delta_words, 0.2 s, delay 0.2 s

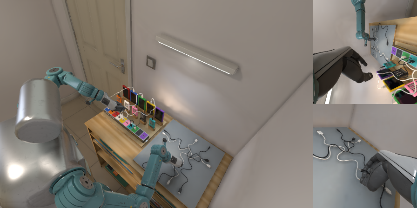R 210 998 457, 12 97 23, 91 -1 -42, 0, tips 16 38 105, 19 53 107, 6 44 67. L -145 740 690, 59 62 52, -66 0 76, 16, tips 15 -25 124, 15 -68 125, 6 -44 74. Base. Camera 1843, 6 71 70, 100 -9 0

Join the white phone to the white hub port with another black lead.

R up 6 away 2 tipaway 0t505521485i505480485m500501496 L right 0 close 1t500499500i499501500m500500500 B500500500
